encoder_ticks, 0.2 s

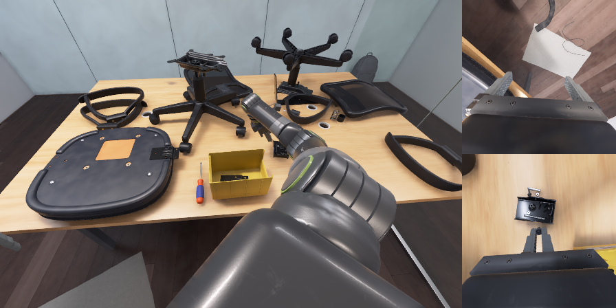R joints 18 54 64 26 -104 -66, 399 -684 98, -33 -34 -88, -72 70 0, 10. L joints 49 11 68 14 -116 8, 641 234 162, 0 0 -100, 0 100 0, 110. Torso joints 722. Camera 108 -64 683, 44 -53 -73, -76 -65 0
2258,2666,2772,2342,864,1296,10,2603,2178,2824,2204,732,2142,110,722

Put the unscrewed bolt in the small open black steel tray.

2230,2681,2764,2363,895,1291,0,2603,2178,2826,2204,731,2143,110,722
